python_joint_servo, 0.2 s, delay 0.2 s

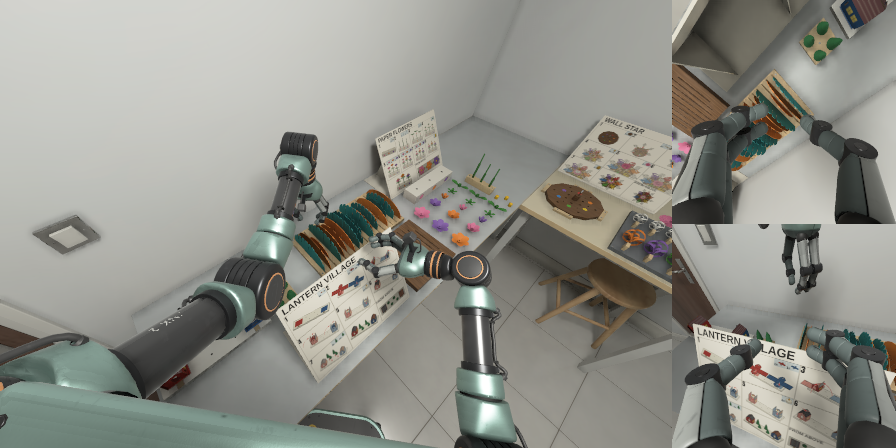R joints 2 -2 105 59 -78 25, 508 -29 342, 35 85 -39, 92 -38 0, 50, tips 0 -34 146, 12 33 146, -12 33 147. L joints 44 -10 65 -7 -109 -83, 621 154 322, 0 0 -100, -4 100 0, 35, tips 0 27 145, 12 -25 146, -12 -26 146. Torso joints 938. Base. Camera 131 10 895, 64 8 -77, 13 -99 0
right.servo_j([0.037, -0.035, 1.837, 1.032, -1.355, 0.432])
right.gripper.move(0.050)
right.move_thumb(0.000, -0.034, 0.146)
right.move_index(0.012, 0.033, 0.146)
right.move_middle(-0.012, 0.033, 0.147)
left.servo_j([0.768, -0.174, 1.138, -0.130, -1.905, -1.454])
left.gripper.move(0.035)
left.move_thumb(0.000, 0.027, 0.145)
left.move_index(0.012, -0.025, 0.146)
left.move_middle(-0.012, -0.026, 0.146)
torso.move(0.938)
base.move(0.000, 0.000, 0.000)

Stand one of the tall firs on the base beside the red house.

right.servo_j([0.038, -0.036, 1.836, 1.030, -1.355, 0.431])
left.servo_j([0.548, -0.077, 1.291, -0.066, -1.835, -1.745])
left.move_middle(-0.012, -0.025, 0.146)
